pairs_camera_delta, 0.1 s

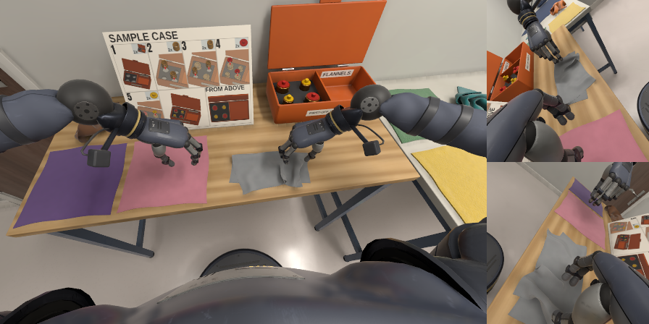R 157 -11 556, -4 53 85, -100 0 -5, 45, tips 15 17 124, 24 77 125, 6 77 125, -9 40 66, -22 39 59. L -157 -3 488, 0 53 85, -98 18 -12, 41, tips 15 -19 125, 24 -75 126, 6 -75 126, -10 -40 66, -21 -39 60. Base. Head -8 58. Camera 1375, 0 -53 -85

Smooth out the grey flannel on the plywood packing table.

R: position x=+5 y=-17 z=-2 rotation rx=+0.0 ry=-3.4 rz=-7.3 grip=+1 thumb thumb_x=+0 thumb_y=+0 thumb_z=+0 index index_x=+0 index_y=+0 index_z=+0 middle middle_x=+0 middle_y=+0 middle_z=+0 ring ring_x=+0 ring_y=+0 ring_z=+1 little little_x=+0 little_y=+1 little_z=-1 | L: position x=+0 y=+0 z=+0 grip=+1 thumb thumb_x=+0 thumb_y=+0 thumb_z=+1 index index_x=+0 index_y=+0 index_z=+0 middle middle_x=+1 middle_y=-1 middle_z=+0 ring ring_x=+0 ring_y=+0 ring_z=+0 little little_x=+0 little_y=+0 little_z=+0 | base forward=+0 left=+0 turn_left=+0.0
